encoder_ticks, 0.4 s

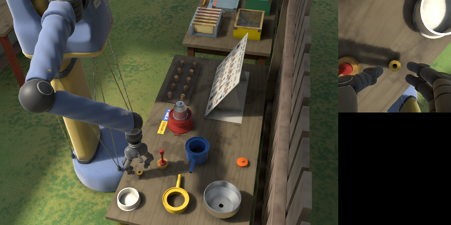R joints 83 87 -129 114 -48 -18 -94, 391 -618 43, -1 0 -100, -91 -41 1, 49, tips 0 -36 177, 15 35 178, -15 35 178. Torso joints 880. Base. Camera 699 -1681 1507, -9 70 -71, 100 9 -4
2997,3039,585,3348,1502,1848,982,49,0,-36,177,15,35,178,-15,35,178,880,0,0,2048

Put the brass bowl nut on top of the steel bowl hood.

2976,3021,579,3329,1532,1850,979,40,0,-31,177,15,31,178,-15,31,178,880,0,0,2048
